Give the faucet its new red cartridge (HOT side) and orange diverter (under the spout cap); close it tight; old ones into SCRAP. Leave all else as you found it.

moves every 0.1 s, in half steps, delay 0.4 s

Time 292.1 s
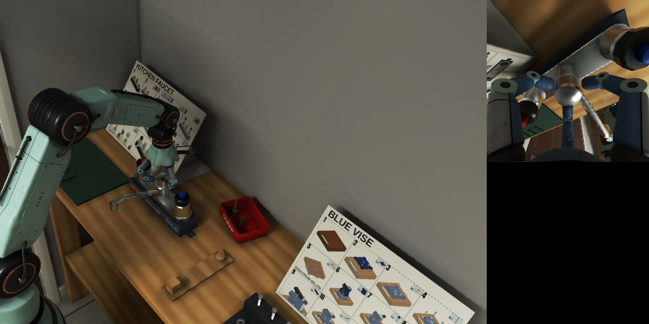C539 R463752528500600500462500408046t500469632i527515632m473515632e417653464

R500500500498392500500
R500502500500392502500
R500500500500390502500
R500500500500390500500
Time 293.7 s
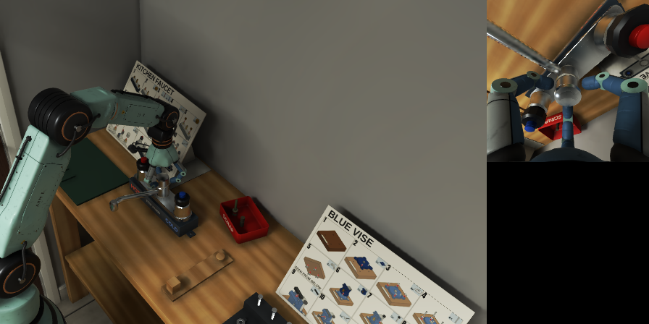C539 R463752528500600500547499588046t500469632i527516632m473515633e417653464

R500500500500390500500
R500500500500390500500
R500500500500390500500
R500500500500390502500
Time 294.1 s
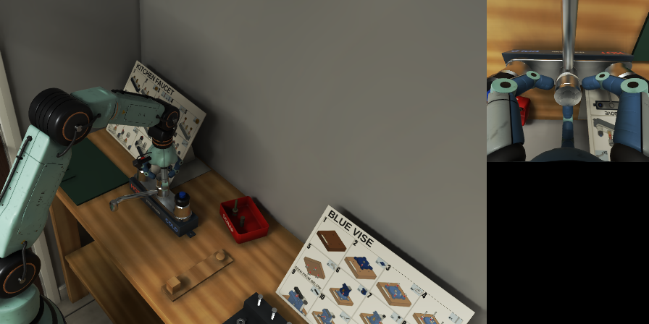C539 R463752528500600500466500594046t500469632i527516632m473515633e417653464

R500500500500392502500
R500500500500392500500
R500500500500390500500
R500500500500390500500
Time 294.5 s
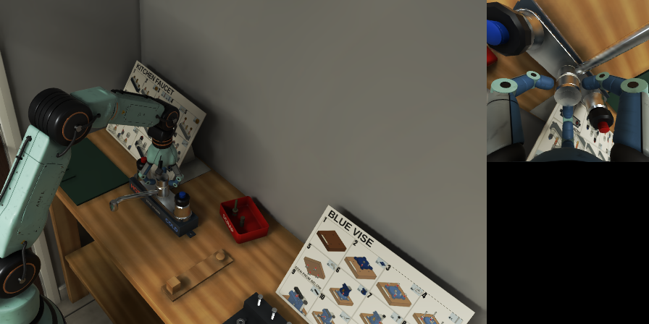C539 R463752528500600500408500539046t500469632i527516632m473515633e417653464

R500500500500414500500
R500500500500458500500
hold
hold
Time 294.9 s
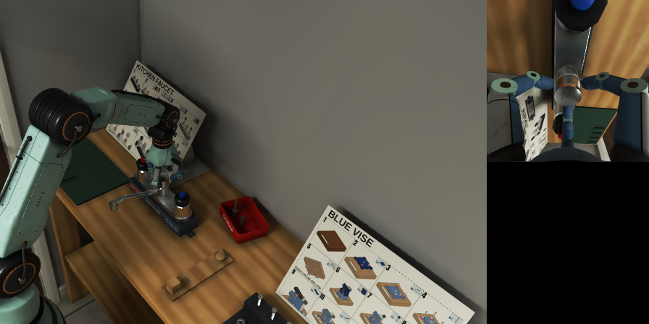C539 R463752528500600500409500458046t500469632i527516632m473515633e417653464

hold
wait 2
R500502500
hold
hold
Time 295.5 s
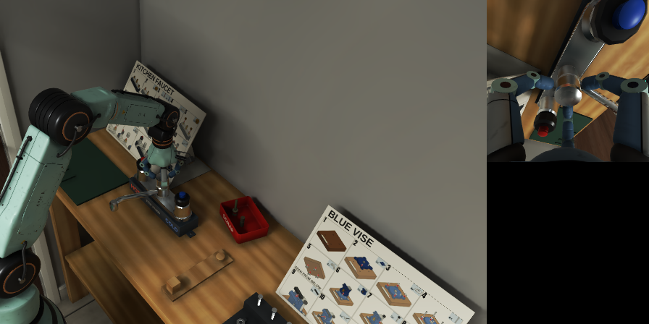C539 R463752528500600500425500434046t500469632i527516632m473515633e417653464

hold
Rt500504500i496498500m504498500
hold
Ri496498500m504498500
Rt500505500i496498500m504497500
Ri496497500m504497500
Rt500501500i501500500m500500499
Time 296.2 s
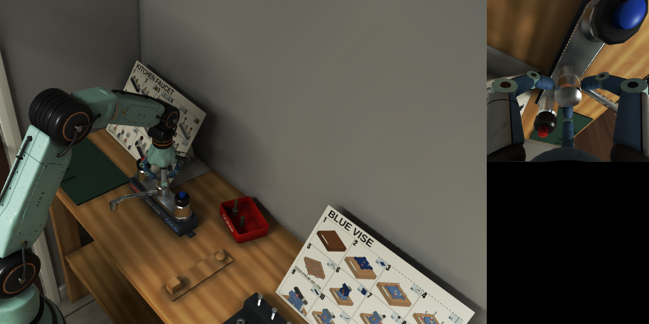C539 R463752528500600500425500434045t500470632i527515632m474515633e417653464

Rt500507496i489493493m512493492
Rt500516490i478487483m523487482
Rt500522485i471483474m530483474
Ri472484476m529484475
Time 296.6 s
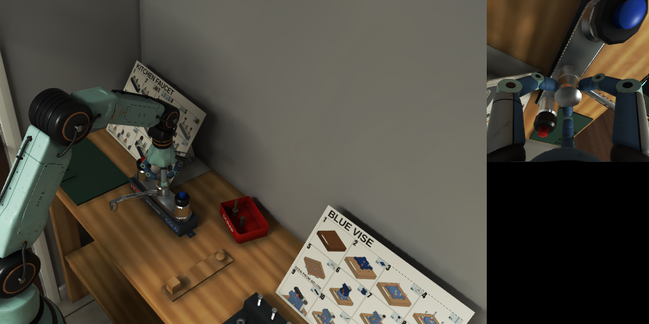C539 R463752528500600500425500434036t500474633i523513633m478513633e417653464

R500498498500522500500
R500498498500562500500i471485475m527483475
R502498498500588500500
R502498498500596500500
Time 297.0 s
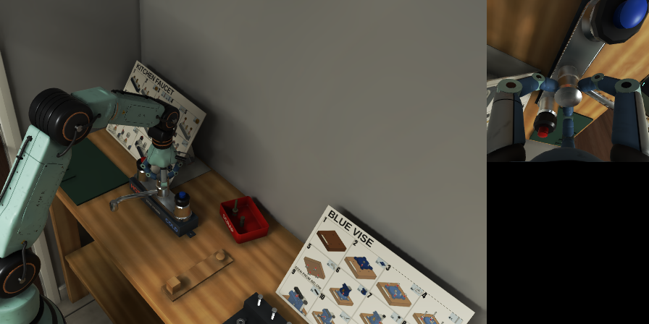C539 R463753528500600500425500434034t500475632i522512632m479513632e417653464

R502498498500600500500
R500498496500600500500
R500498496500588500500
R500498498500568500500
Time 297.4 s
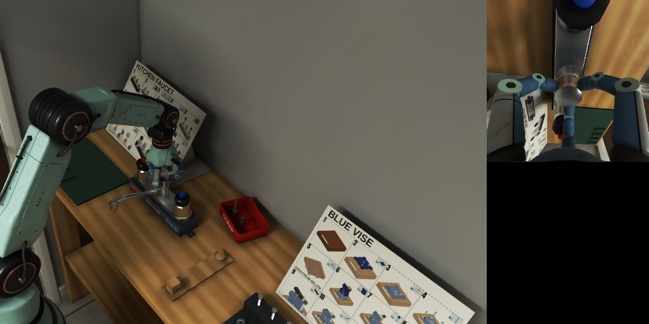C539 R463753528500600500403500476033t500476632i523511632m481513632e417653464

R500498498500552500500i469487475m525481476
R500498498500548502500
R498498498500546502500
R498498498500540500500t500520486i470488477m524482478
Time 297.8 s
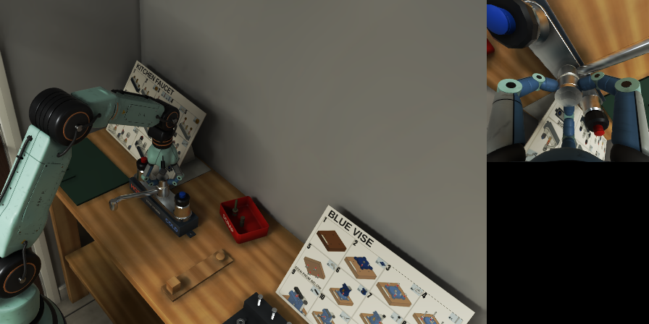C539 R463753528501600500410500543033t500476632i523511632m481513632e417653464

R498498498500530500500t500517489i474491482m520484483
Rt500518488i472490480m522483481
Rt500520485i470488476m524481477
Rt500521485i469488475m525481476
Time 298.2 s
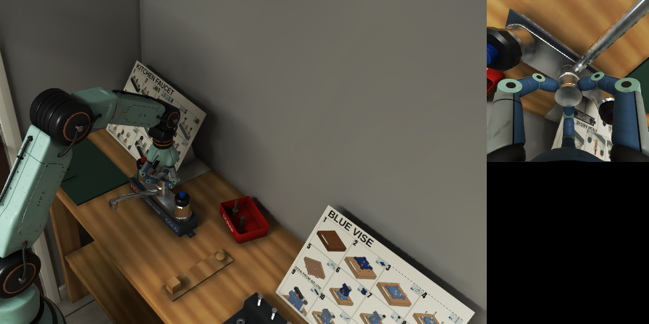C539 R463753528500600500429500571033t500476632i523511632m481513632e417653464

hold
R498498498500506500500m525480476
R498498498500516500500
R498498498500524500500
R498498498500526500500
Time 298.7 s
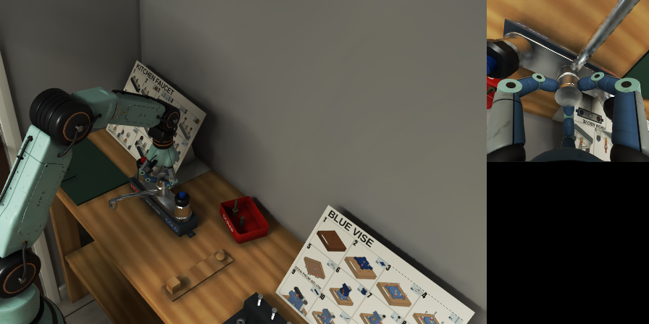C539 R463753528500600500436500577033t500476632i523511632m481513632e417653464

R498498498500526500500
R498498498500526500500
R498498498500526500500i468489475
R498498498500528500500
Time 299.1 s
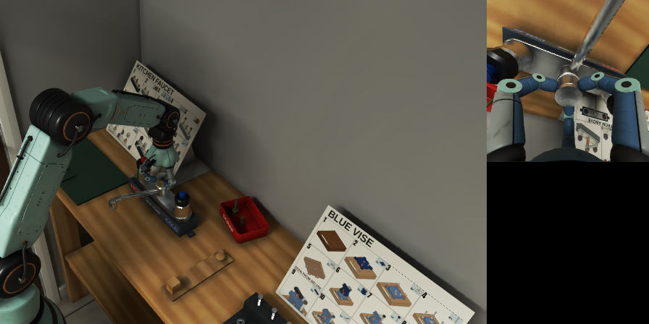C539 R463753528500600500447500585033t500476632i523511632m481513632e417653464

R498498498500522500500
hold
R498498500500504500500i468490475m524479476
hold
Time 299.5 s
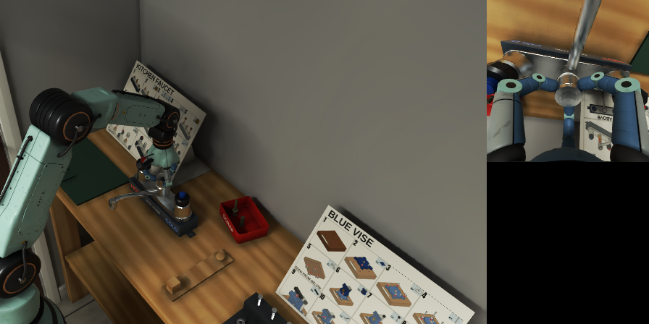C539 R463753528500600500463500593033t500476632i523511632m481514632e417653464

hold
R498498500500510500500
R498498500500518500500
R498498500500520500500i467491475m523478476
R498498500500520500500
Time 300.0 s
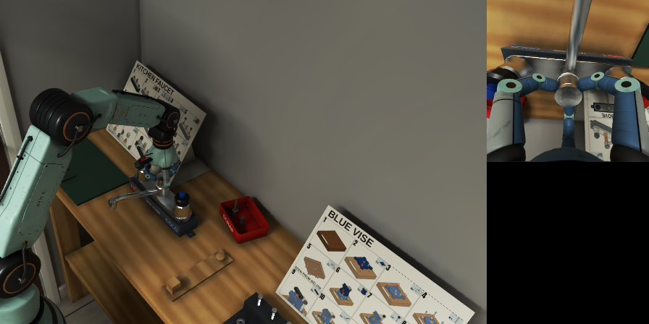C539 R463753528500600500469500595033t500476632i523511632m481514632e417653464

R498498500500516500500
Rt500521484i466493474m522475476
hold
hold
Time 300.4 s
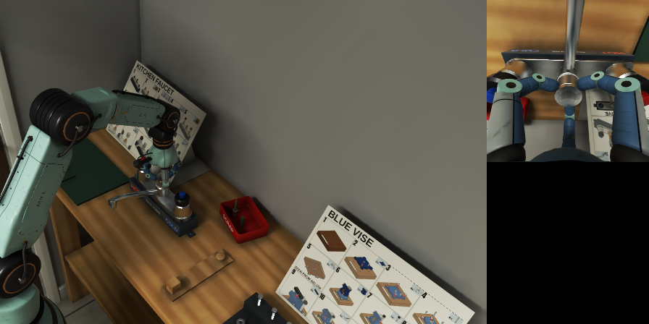C539 R463753528500600500477500597033t500476632i524510632m482515632e417653464

Rt500512493i479495489m514486489
Rt500499500i499500500m501500500
Rt500498500i501501500m498501500
Rt500496500i503502500m496502500
Rt500492501i508507505m490504503
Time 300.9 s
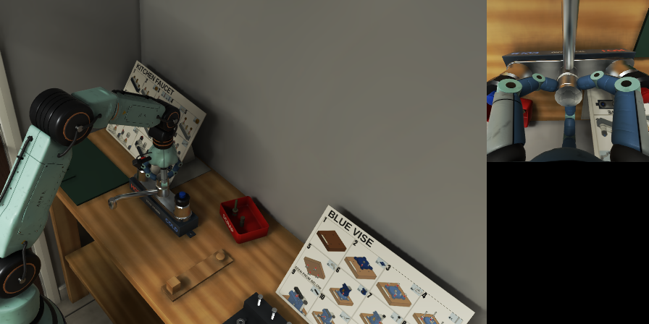C539 R463753528500600500481500598033t500476632i524510632m482515632e417653464

Rt500485510i516512514m477510515
Rt500475513i522516512m471513513
Rt500470511i528519508m472513508
Rt500465505i530519502m472514502
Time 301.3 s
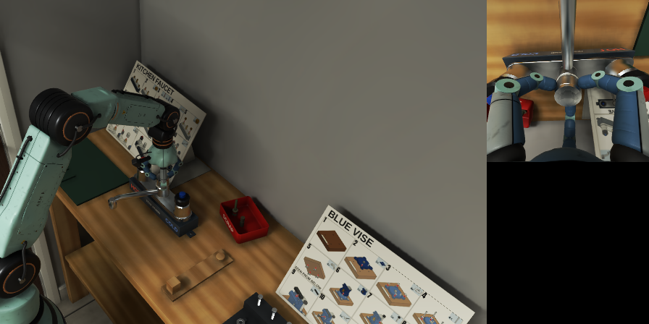C539 R463752528500600500484500599039t500472632i526510632m479517633e417653464

Rt500472501i523514500m478512500
Rt500481499
Rt500492499i504503500
hold
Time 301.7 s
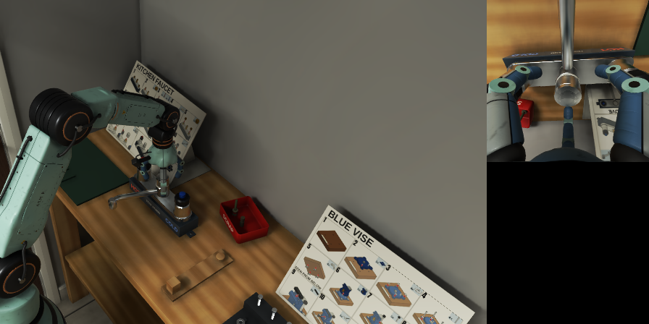C539 R463752528500600500484500599104t500442646i553530647m448531647e417653464

Rm499500500
hold
hold
R500496500
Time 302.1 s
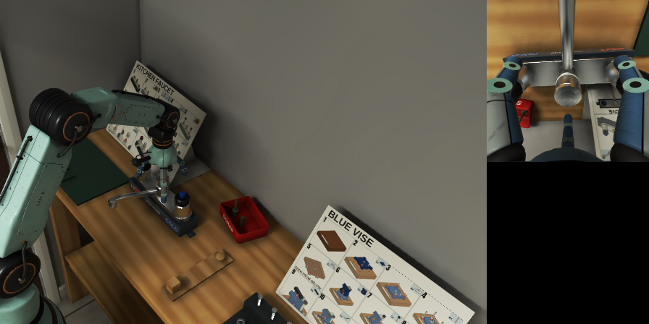C539 R463752528500600500484500599142t500418646i572541646m430541646e417653464

R500486500
R500472500
R500458500
R494438494
R485416487
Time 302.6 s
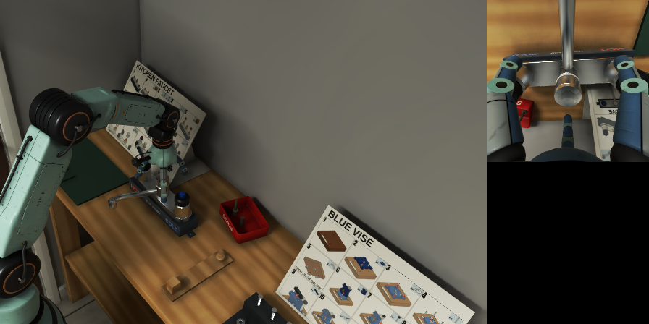C539 R463752528500600500484500599142t500418646i571541647m429541646e417653464

R475406477
R464412466
R458430460
R460448464
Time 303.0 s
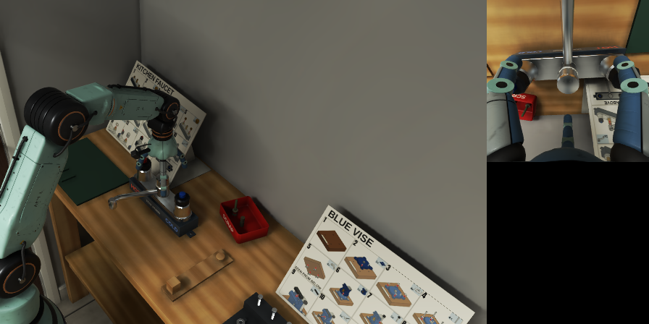C539 R462743528500600500484500599142t500418646i571541647m429541646e415651461

R468464472
R481480481
R489490489
hold
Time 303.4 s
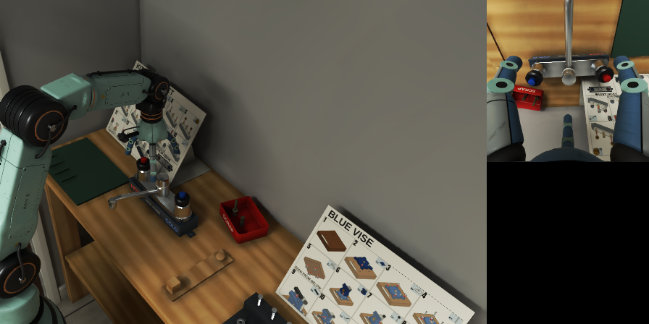C539 R455724521500600500484500599142t500418646i571541647m429541646e407645451

hold
hold
hold
hold
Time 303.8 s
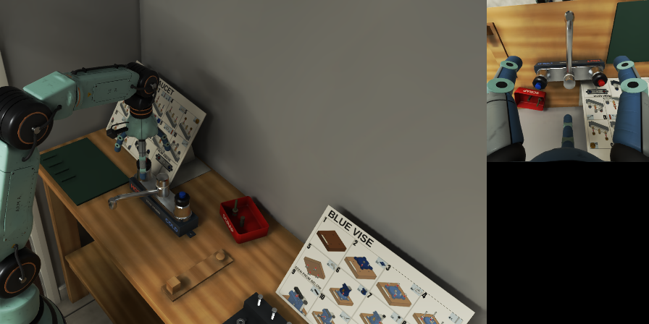C539 R450719516500600500484500599142t500418646i571541647m429541646e402642445

hold
hold
hold
hold
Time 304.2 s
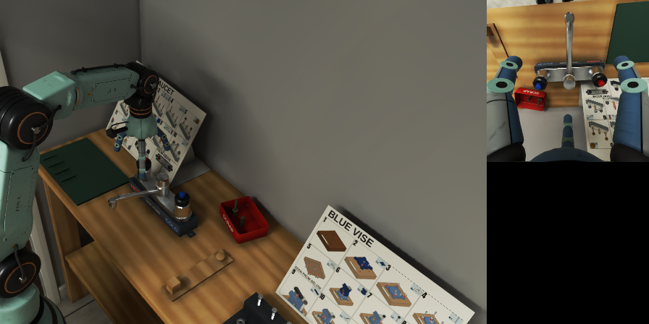C539 R450719516500600500484500599142t500418646i571541647m429541646e402642445

hold
hold
hold
hold
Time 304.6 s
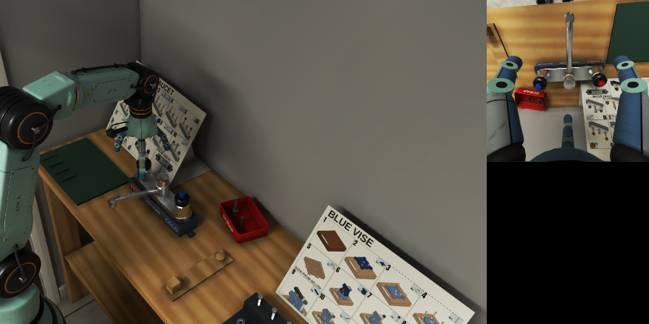C539 R450719516500600500484500599142t500418646i571541647m429541646e402642445

done
